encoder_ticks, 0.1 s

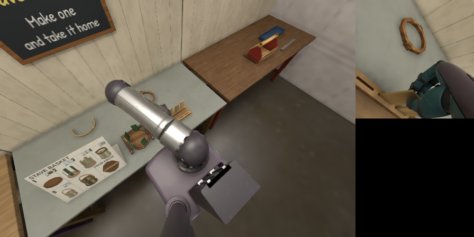R joints -15 84 -27 108 0 -44 14, 479 -125 111, 0 -32 -95, 100 1 0, 1, tips 15 39 125, 21 55 125, 3 55 125, -10 40 66, -22 39 59. Torso joints 966. Base. Camera -6 115 1033, 37 -29 -88, -61 -79 0
1875,3002,1741,3276,2042,1551,2206,1,15,39,125,21,55,125,3,55,125,-10,40,66,-22,39,59,966,0,0,2048

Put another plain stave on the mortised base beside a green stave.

1875,2991,1739,3284,2037,1552,2207,0,14,45,123,21,49,124,3,52,124,-10,40,66,-21,39,60,966,0,0,2048
